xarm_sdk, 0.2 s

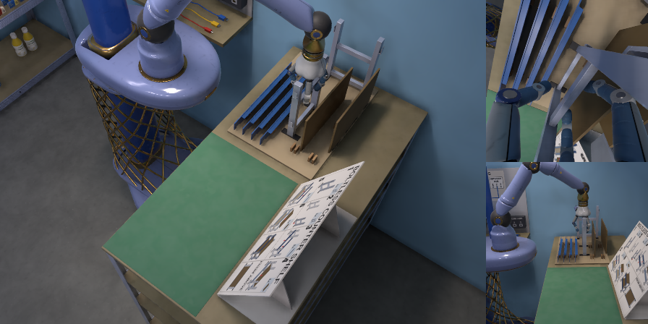R 518 146 155, 1 0 -100, 100 0 1, 56, tips 0 -36 146, 31 18 147, -31 18 146. Base. Camera 938 -775 1259, -32 45 -83, 81 59 1
arm.set_servo_cartesian([518.1, 146.3, 155.3, 179.7, 0.0, 90.1])
arm.set_gripper_position(335)
arm.move_thumb(0.0, -36.2, 146.3)
arm.move_index(31.2, 18.0, 146.5)
arm.move_middle(-30.9, 17.7, 146.3)
base.move(0.0, 0.0, 0.0)

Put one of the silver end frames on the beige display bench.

arm.set_servo_cartesian([518.2, 146.4, 155.5, 179.6, 0.0, 90.1])
arm.set_gripper_position(274)
arm.move_thumb(0.0, -23.7, 148.3)
arm.move_index(29.2, 17.0, 146.5)
arm.move_middle(-28.9, 16.7, 146.3)
base.move(0.1, 0.0, 0.0)
